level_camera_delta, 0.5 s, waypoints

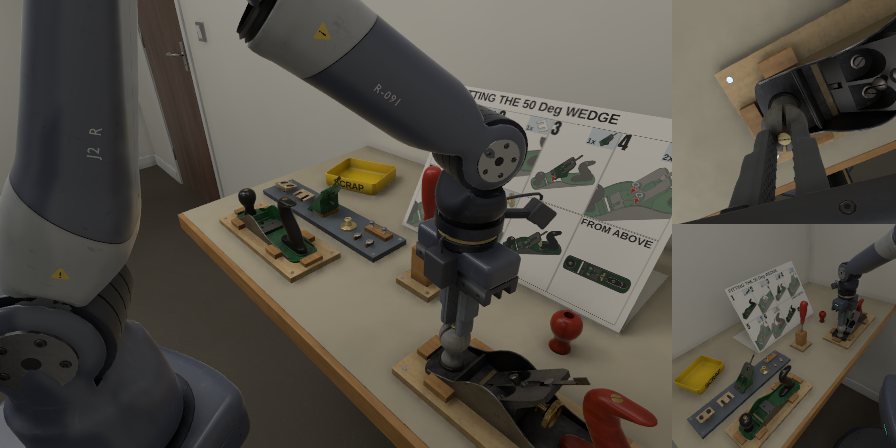R 125 371 377, 0 100 1, 48 1 -88, 15. Base. Camera 464, -3 51 86, 100 7 0

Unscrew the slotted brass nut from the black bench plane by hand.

R500500500500500500493 B500500500
